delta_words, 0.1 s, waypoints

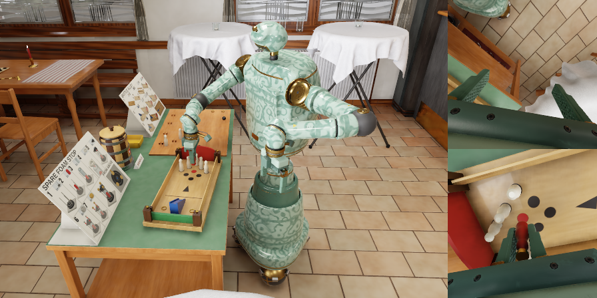R -161 849 1353, 0 100 1, -16 1 -99, 21. L 171 744 1026, 0 100 0, 46 0 -89, 110. Base. Camera 942, -1 51 86, 100 2 0

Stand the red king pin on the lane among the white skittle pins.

R left 1 down 27 tipnear 1 close 21 L right 0 B500499500
